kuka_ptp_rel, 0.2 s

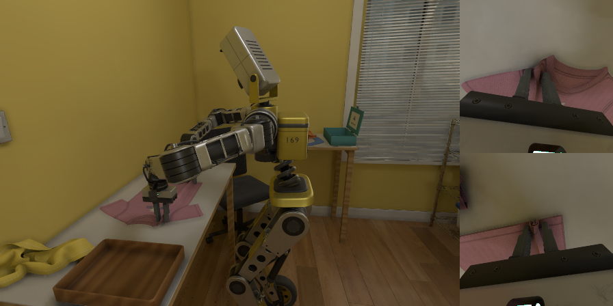R joints 83 31 -100 106 80 -78 -13, 395 -89 814, 0 0 -100, -100 0 0, 21. L joints 84 59 -103 112 80 -75 -35, 396 252 814, 0 0 -100, 100 0 0, 21. Torso joints 370. Base. Camera -11 1026 1302, 18 -94 -29, -98 -18 -4

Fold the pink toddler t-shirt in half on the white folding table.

R: PTP_REL {A1 -0.04, A2 0.04, A3 0.00, A4 0.26, A5 -0.29, A6 0.17, A7 0.25}
R: GRIP(21.8)
L: GRIP(21.0)
